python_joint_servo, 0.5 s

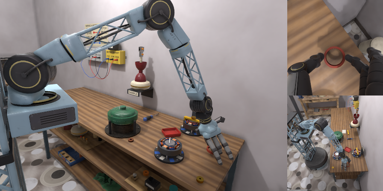R joints 23 59 2 92 -31 6 123, 818 -305 49, 36 -17 -92, -42 -91 0, 65, tips 0 -47 176, 30 103 172, 0 41 178, -30 102 172. Torso joints 632. Base. Camera 12 -741 583, 57 77 -29, 81 -59 3
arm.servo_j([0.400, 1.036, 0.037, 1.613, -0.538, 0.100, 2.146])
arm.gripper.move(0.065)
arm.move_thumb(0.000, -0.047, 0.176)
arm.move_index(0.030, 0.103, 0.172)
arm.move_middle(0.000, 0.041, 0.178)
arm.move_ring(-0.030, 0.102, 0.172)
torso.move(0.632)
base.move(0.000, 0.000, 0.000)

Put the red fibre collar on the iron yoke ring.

arm.servo_j([0.182, 0.816, -0.159, 1.883, -0.386, 0.075, 2.296])
arm.gripper.move(0.050)
arm.move_thumb(0.000, -0.038, 0.175)
arm.move_index(0.030, 0.094, 0.176)
arm.move_middle(0.000, 0.029, 0.176)
arm.move_ring(-0.030, 0.094, 0.177)
